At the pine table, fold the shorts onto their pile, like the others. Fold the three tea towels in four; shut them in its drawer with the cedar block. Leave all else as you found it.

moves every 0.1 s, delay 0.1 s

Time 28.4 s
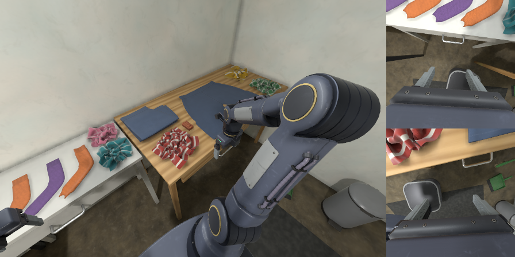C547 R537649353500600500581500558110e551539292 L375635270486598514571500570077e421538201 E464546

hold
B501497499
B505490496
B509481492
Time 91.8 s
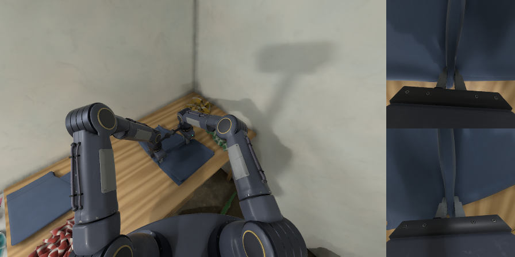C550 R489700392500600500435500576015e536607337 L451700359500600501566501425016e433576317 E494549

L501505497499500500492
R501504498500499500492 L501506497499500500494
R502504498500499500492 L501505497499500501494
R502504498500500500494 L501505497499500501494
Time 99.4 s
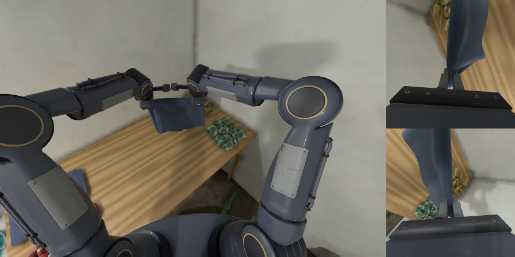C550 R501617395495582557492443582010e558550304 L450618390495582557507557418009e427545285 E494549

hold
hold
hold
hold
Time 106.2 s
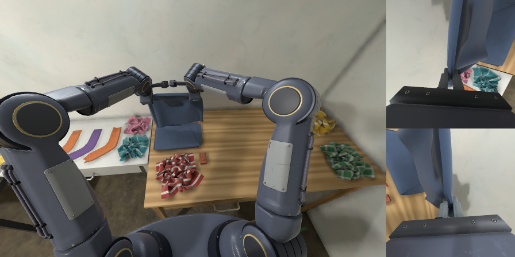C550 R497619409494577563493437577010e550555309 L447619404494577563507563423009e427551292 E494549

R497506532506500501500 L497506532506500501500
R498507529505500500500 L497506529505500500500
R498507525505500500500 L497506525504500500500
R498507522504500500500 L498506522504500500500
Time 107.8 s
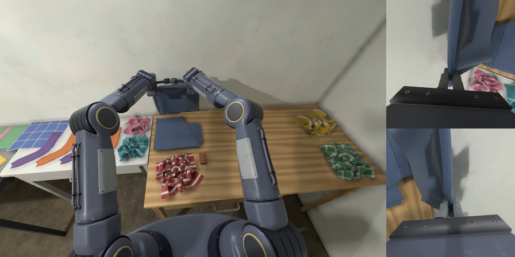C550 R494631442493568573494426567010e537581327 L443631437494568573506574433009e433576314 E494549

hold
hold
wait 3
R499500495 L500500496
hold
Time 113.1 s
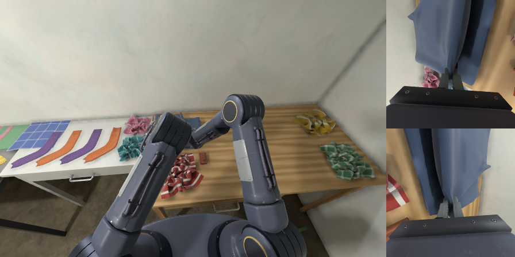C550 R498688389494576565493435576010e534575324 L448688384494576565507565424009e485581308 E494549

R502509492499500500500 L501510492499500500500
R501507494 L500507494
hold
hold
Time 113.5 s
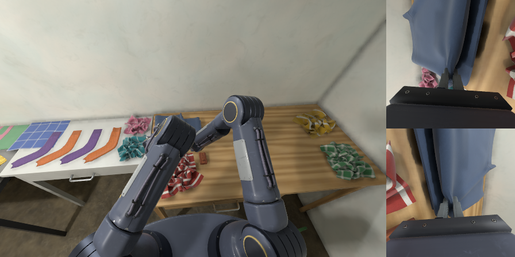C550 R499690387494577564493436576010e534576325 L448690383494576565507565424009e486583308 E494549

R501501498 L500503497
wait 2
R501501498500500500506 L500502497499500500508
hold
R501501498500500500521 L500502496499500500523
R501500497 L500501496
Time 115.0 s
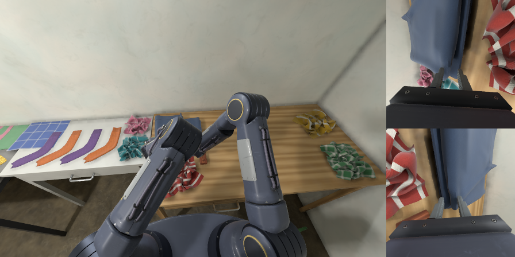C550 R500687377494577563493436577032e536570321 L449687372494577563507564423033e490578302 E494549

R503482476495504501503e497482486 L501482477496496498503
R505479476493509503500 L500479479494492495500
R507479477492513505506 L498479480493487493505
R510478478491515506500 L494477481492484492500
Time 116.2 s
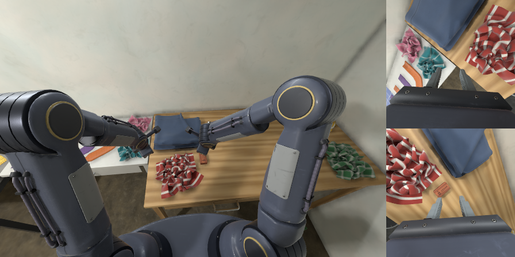C550 R516661355501593536547467582047e557546297 L438661352492593535561533428045e433543281 E494549

R532484492491515506500 L475484490492485492504
R531486495492514506500 L476486492493486493500
R527489497493512505500 L477489493494488494500
R521493499495509504500 L482493494496491496500
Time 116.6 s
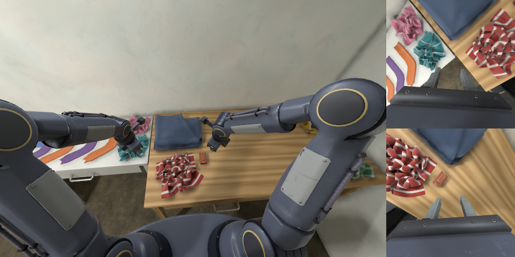C550 R529654353499597525565482574047e568545290 L428654349496597524577518439049e422542275 E494549

R513496499496506502503 L489496497498495497500
R506499499 L495499498499498499500
hold
R500501498
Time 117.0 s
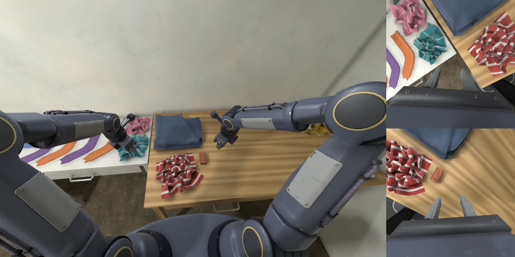C550 R534653353498598520571487570050e570545288 L424653348498598521582513444049e421543274 E494549

hold
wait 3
R498502497500498500500 L504501496
R496503494499496500500 L508503491499500499500
R493507490498493500500 L515506485498500499500
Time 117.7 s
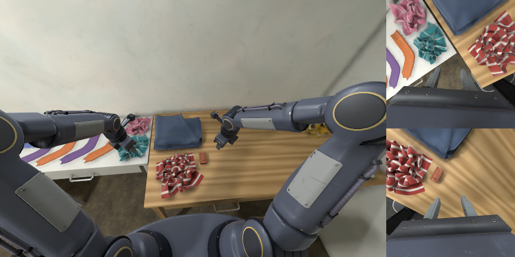C550 R533653352498598520569487571050e570545289 L425653347498598520582513444049e421542273 E494549

R489510487497489500500 L521510479498500499500
R485514483497486499500 L527514474497500499500
R484515482496485499500 L529516472497500498500
R483518481496483500500 L530518471496500498500
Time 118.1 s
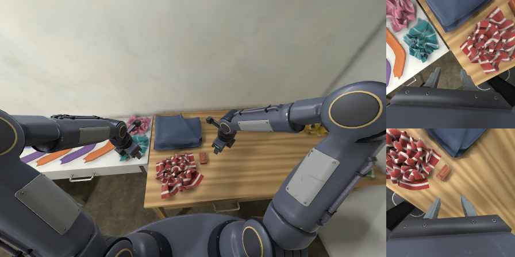C550 R528657347496599516557490581050e569546292 L433657339500599517582510444049e424541273 E494549

R483520482495483500500 L530519471496500498500
R483521483496483499500 L529520474496500498500
R482521484496483499500 L528522475496500498500
R482522485496483500500 L526523476496500498500
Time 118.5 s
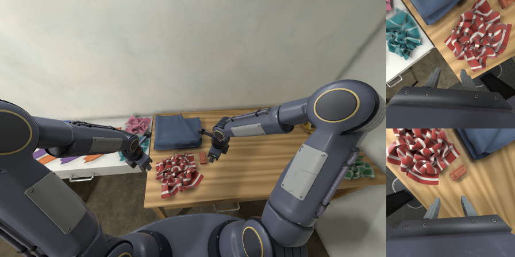C550 R521665341494599508536495593050e567550300 L445665328502599512582505443049e429542277 E494549

R482523485496484500500 L525523476496501498500
R482525486497483499500 L524524478497501499500
R482526487498483497500 L523526479497500501500
R483528489500483497500 L521528480496500502500
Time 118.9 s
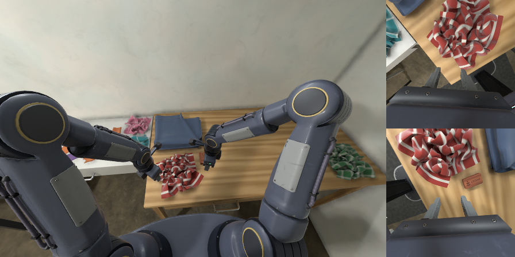C550 R515673336493600502515499599050e563555307 L454673320504600507582500443049e435544283 E494549

R483529490500483497500 L520529482496500502500
R484528491500485497500e477526526 L517528484497500502500
R486525492500487497500e480525523 L514526487498500502500
R491518494501491498500 L510519490498500501500
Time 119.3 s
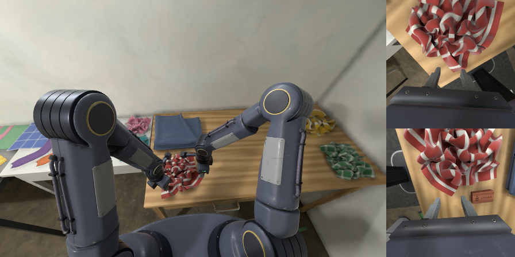C550 R507686332498600499490500599050e551564317 L463686312501600501582500443049e454551295 E494549

R494512496501494499500 L506512494
R497506498 L503505497
L501502498
R500501498
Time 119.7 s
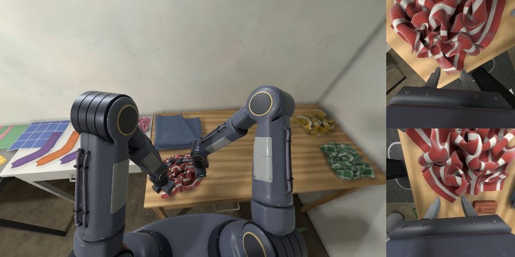C550 R505690331500600500482500598050e548566319 L465690311500600500582500443049e457554297 E494549

hold
R500501498500500500497 L500502498
R501505498500500500497 L500506498
R501510497 L499511498
R501517497 L499517499
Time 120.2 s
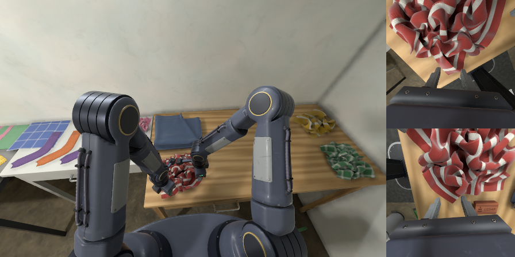C550 R505691331500600500483500598047e547567320 L465691311500600500582500443049e458555299 E494549

R501521497 L499521499500500500497
R501521497 L499520498
R500517497 L499516498
R500512498 L500512498500500500496
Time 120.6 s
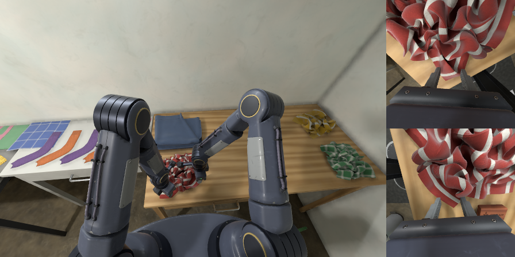C550 R505699330500600500483500598047e543571323 L464699310500600500582500443046e462562304 E494549

R500508498 L501509498
R500505498500500500497 L501506498500500500503
R500506498
R500507498 L500507499500500500500
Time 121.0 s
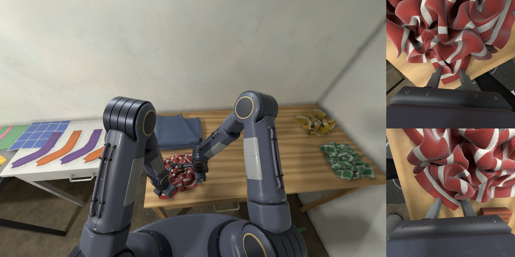C550 R505701330500600500483500598047e542572324 L464701311500600500582500443044e463564306 E494549

R500507498500500500508
L500507499
hold
hold
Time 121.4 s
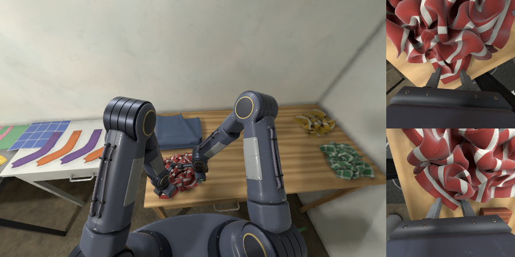C550 R505701331500600500483500598045e542572324 L464701311500600500582500443047e463564306 E494549

hold
R500507498500500500495 L500506499500500500495
R500506498
hold
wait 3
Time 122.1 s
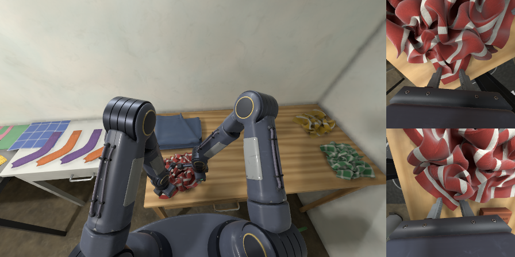C550 R505701331500600500483500598041e542572324 L464701311500600500582500443042e463563306 E494549

R501506498500500500495 L500506498500500500495
L500505498
R501505498
hold
R501505498500500499496 L500505498500500500495
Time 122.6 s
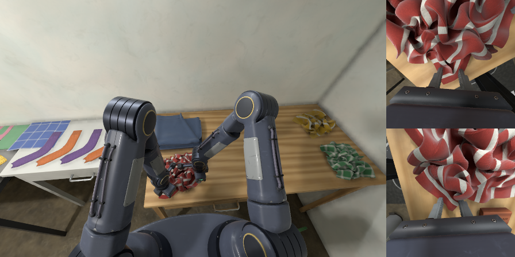C550 R505701330499600500482500598036e542572324 L464701311500600500582500443038e463563306 E494549

hold
hold
hold
R501505498500500500494 L500505498500500500494
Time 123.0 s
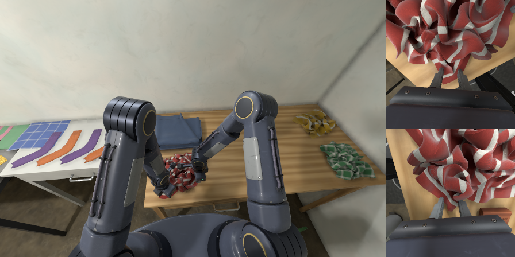C550 R505701330500600500482500598033e542572324 L464701311500600500582500443034e463563306 E494549

hold
hold
hold
R501505498500500500496 L500505499500500500495
hold
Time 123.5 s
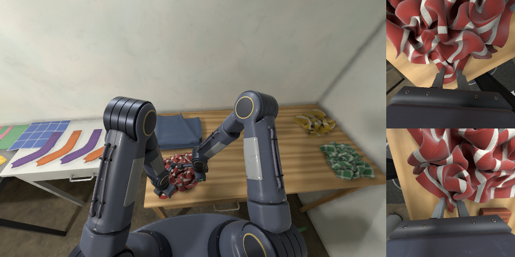C550 R505701330500600500482500598024e542572324 L464701311500600500582500443024e463563306 E494549

hold
hold
R501505498500500499495 L500505498500500500495
hold
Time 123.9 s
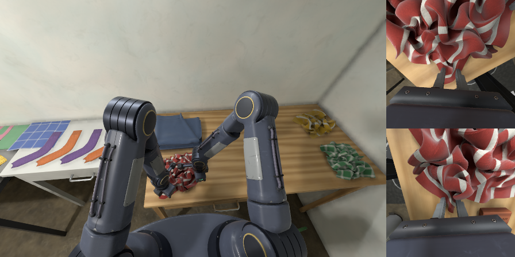C550 R505701331499600500482500598019e542572324 L464701311500600500582500443020e463563306 E494549

hold
hold
R501505497500500500495 L499505498500500501494
hold
hold
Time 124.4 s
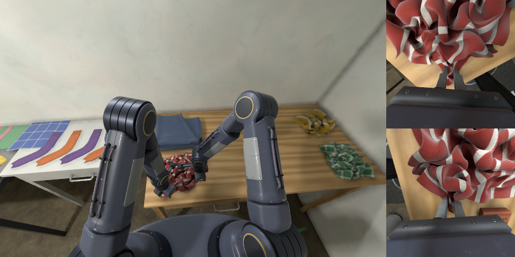C550 R505701330499600500482500598015e542572323 L464701311500600500582500443015e464563305 E494549

hold
R501505498500500499493 L500505499500500500492
R501505498500500500493 L500505499500500500492
R501505498500500500495
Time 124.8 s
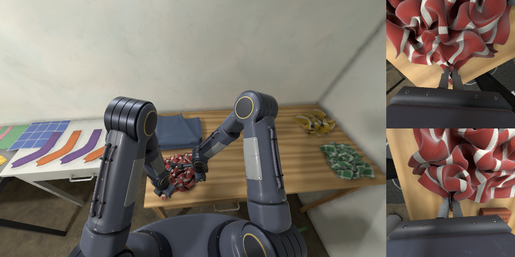C550 R505701330500600500482500598006e541572324 L464701311500600500582500443006e464563305 E494549

hold
hold
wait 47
R501501498500501500500 L499501499500501500500
R501496498500502500500 L498496500
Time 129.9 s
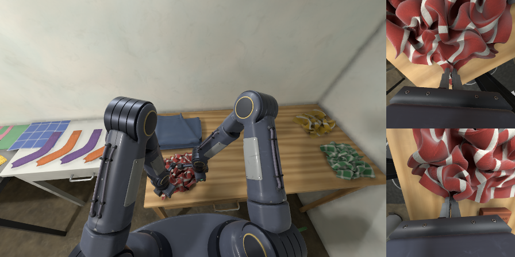C550 R505701331499600500482499598002e542572324 L464701311500600500582500443006e464563305 E494549

R502486499500504499500 L495487501500502500495
R502476499500507499500 L494476502500502500500
R503469499500509500500 L492468503500503500500
R503465500500509500500 L492465504500503500500
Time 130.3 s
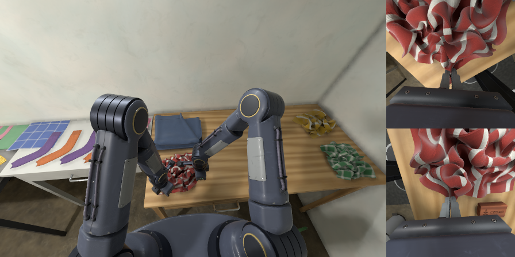C550 R506693330500600500490500599002e546566319 L462693312500600500581500441004e455555299 E494549

R503463501500509500500 L491464506500503500500
R503463501500510500500 L492463506500503500500
R504461501500510500500 L492461507500504500500
R504461501501509500500 L493460507501504501500
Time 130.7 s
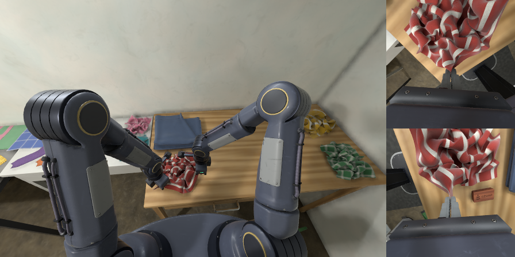C550 R507680331500600500501500600002e553558312 L459680314500600500578500438002e444547290 E494549

R504458503502508501500 L493458508503504501500
R505456503504507501500 L492456508504504501500
R505455503504506501500 L492456508504504501500
R504455503504506501500 L493455509504504501500
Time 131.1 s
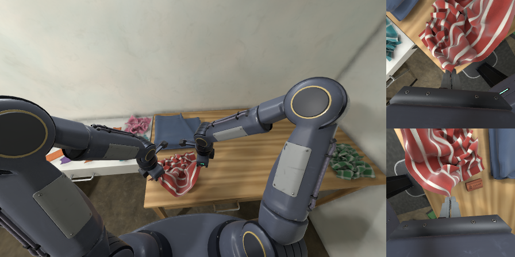C550 R509662333499600504513497599002e560549300 L456662318500600504575503434002e433539274 E494549

R505455504504506501500 L494455509504505501500
R505455505504505501500 L494455510504505502500
R505454505504506501500 L493454510504505502500
R505455505504506501500 L493455510504504501500
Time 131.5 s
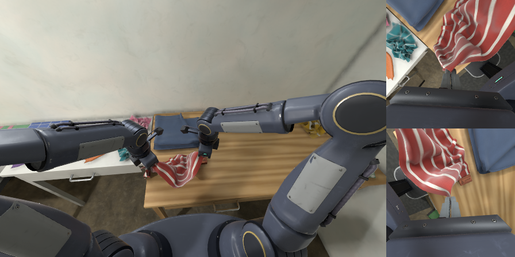C550 R511641335498599510522491597002e567541284 L453641323498599510569509429002e424536256 E494549

R506454505505506501500 L494454510505504501500
R506454504505506501500 L495454510505504501500
R506454504504506501500 L495454510505505501500
R506454505504506501500 L495454510504505501500
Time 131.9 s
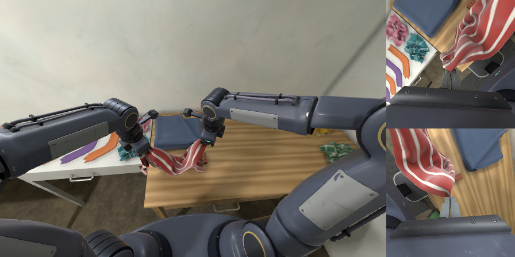C550 R513624337497599516529486595002e570539275 L450624327498599516566513426002e421536249 E494549

R506455505504506501500 L495455511504504501500
R506455505505506501500 L496455511504504501500
R506460505504505501500 L497460509504504501500
R505464504503505501500 L498464508504503501500
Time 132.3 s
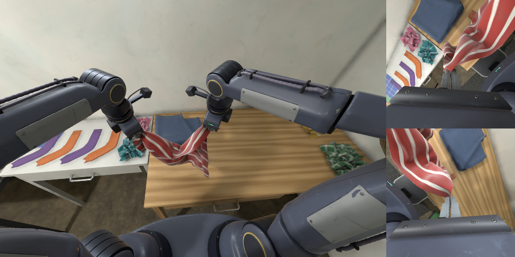C550 R516602340497597523538480590002e572538266 L448602333498597522560519422002e419537244 E494549

R503476502502503501500 L499476505503502501500
R502485501502502500500 L499485503502502501500
R501494500 L500493501
R501498499
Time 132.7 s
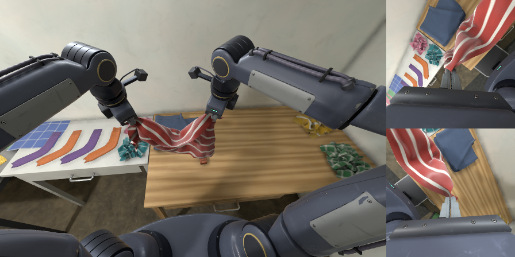C550 R517593341498597526542478588002e572537265 L447593335498597526557522421002e419537244 E494549

hold
hold
L500501498
hold
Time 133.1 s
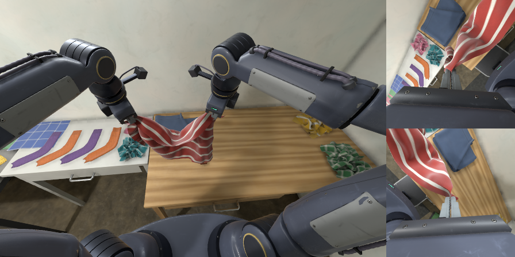C550 R517593341498597526542478588002e572537265 L447593335498597526557522421002e419537244 E494549

L500502498
R500501499
hold
hold
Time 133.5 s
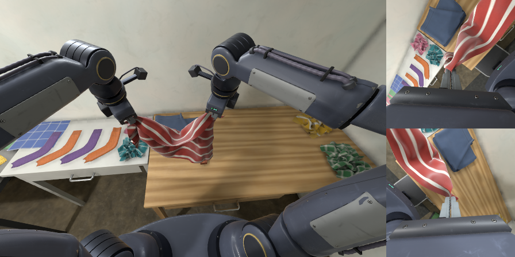C550 R517593342498597526542478588002e572537265 L447593335498597526557522421002e419537244 E494549

hold
hold
hold
hold
